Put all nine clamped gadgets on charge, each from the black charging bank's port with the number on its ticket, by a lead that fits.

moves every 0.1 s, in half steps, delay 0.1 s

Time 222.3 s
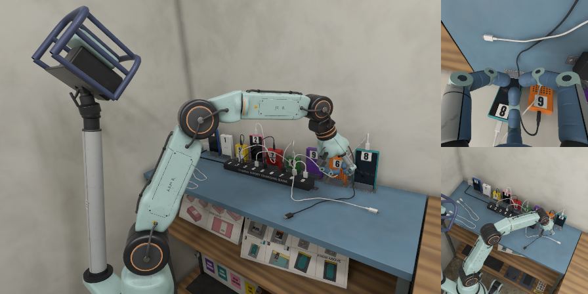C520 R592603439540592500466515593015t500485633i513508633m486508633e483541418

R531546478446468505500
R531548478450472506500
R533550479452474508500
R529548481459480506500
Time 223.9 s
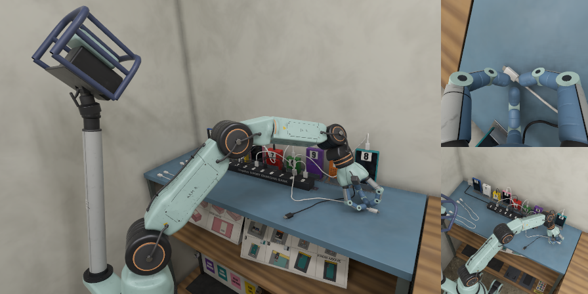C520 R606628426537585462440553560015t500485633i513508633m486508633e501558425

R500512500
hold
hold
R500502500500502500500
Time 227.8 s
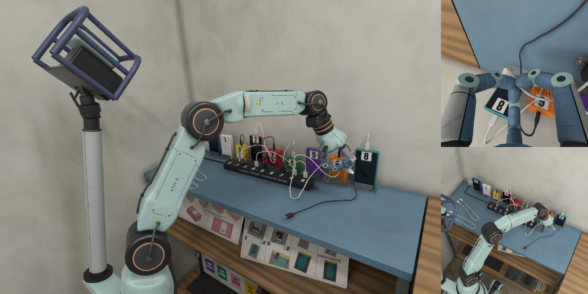C520 R592598445546589498472517595002t500493631i509504632m492504632e481540420

R457462556557534501500
R455464554557534504500
R455464557558534505500
R458464560558532508500
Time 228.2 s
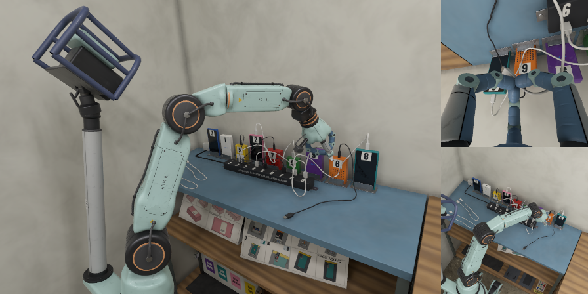C520 R583589458549584522498476597002t500493631i509504632m492504632e470534417

R468470567554530512500
R480478575553528515500
R503496572545524515500
R523512564539522515500
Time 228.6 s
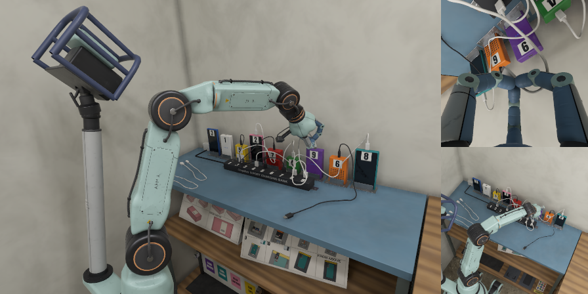C520 R575582475551573545525437574002t500493631i509504632m492504632e464532417

R534522553531518515500
R535524544525514512500
R530520537520510509500
R525516529514508506500
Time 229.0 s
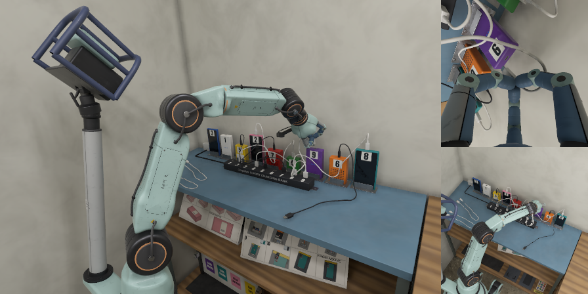C520 R582587487550568554540427555002t500493631i509504632m492504632e472536420

R515510516
R506504506503502500500
R500500500
hold
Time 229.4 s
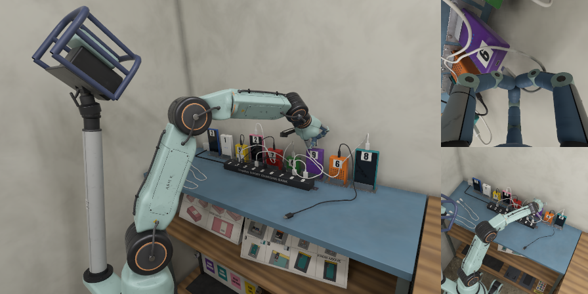C520 R585588490550566556543425550002t500493631i509504632m492504632e474537421

hold
R496502499
R493506498501500501500
R492508500
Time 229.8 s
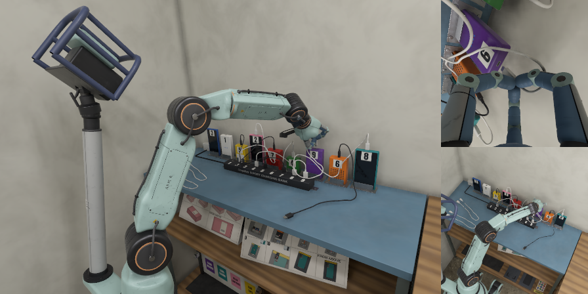C520 R584589490550566556543425550002t500493631i509504632m492504632e474537421

R493508498501500501500
R497506500
R504506501
R508506503
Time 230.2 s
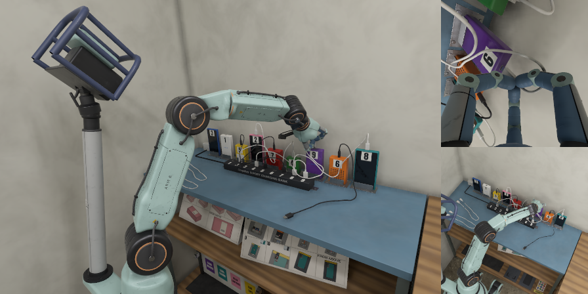C520 R584590489550566556544425549002t500493631i509504632m492504632e473537421

R508504503
R503504500
R500508500
R499512499
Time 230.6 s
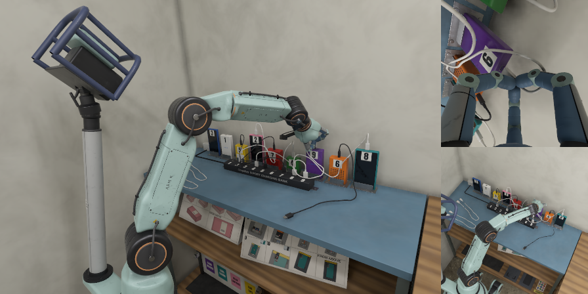C520 R585591490550566556544425549002t500493631i509505632m492505633e475537421

R497514500
R499514501
hold
hold
